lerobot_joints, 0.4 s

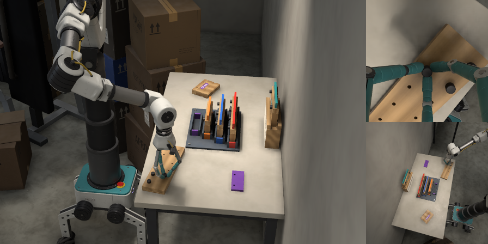R joints 53 82 -86 110 73 -62 -149, 403 -509 39, 0 0 -100, -100 -1 0, 10, tips 0 -12 199, 10 6 200, -10 6 199. Torso joints 520. Base. Camera 670 -2066 1381, -10 82 -57, 99 13 0
{"j1.pos": 53.0, "j2.pos": 82.3, "j3.pos": -85.7, "j4.pos": 109.5, "j5.pos": 72.6, "j6.pos": -61.8, "j7.pos": -149.2, "grip.pos": 6, "thumb_x.pos": 0.0, "thumb_y.pos": -11.7, "thumb_z.pos": 198.8, "index_x.pos": 9.8, "index_y.pos": 5.9, "index_z.pos": 199.6, "middle_x.pos": -9.6, "middle_y.pos": 6.1, "middle_z.pos": 199.1, "t1.pos": 520.0, "forward.pos": 0.0, "left.pos": 0.0, "turn_left.pos": 0.0}

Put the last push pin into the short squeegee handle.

{"j1.pos": 52.1, "j2.pos": 87.9, "j3.pos": -84.9, "j4.pos": 122.6, "j5.pos": 63.4, "j6.pos": -57.6, "j7.pos": -138.3, "grip.pos": 0, "thumb_x.pos": 0.0, "thumb_y.pos": 1.4, "thumb_z.pos": 194.2, "index_x.pos": -7.2, "index_y.pos": -4.6, "index_z.pos": 191.9, "middle_x.pos": 7.0, "middle_y.pos": -3.7, "middle_z.pos": 191.7, "t1.pos": 520.0, "forward.pos": 0.0, "left.pos": 0.0, "turn_left.pos": 0.0}
